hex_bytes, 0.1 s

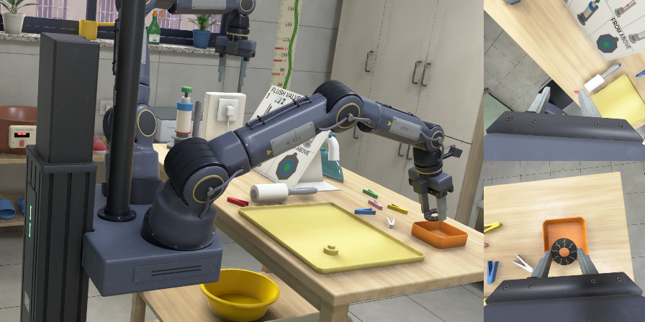R 565 484 1542, 34 92 19, 48 0 -88, 50. L 0 244 1848, 0 100 0, 95 0 -30, 56. Base. Camera 566, 3 26 97, 99 -12 0

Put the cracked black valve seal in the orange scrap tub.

83D8198158038168029FF8008008008008008007DF800800800
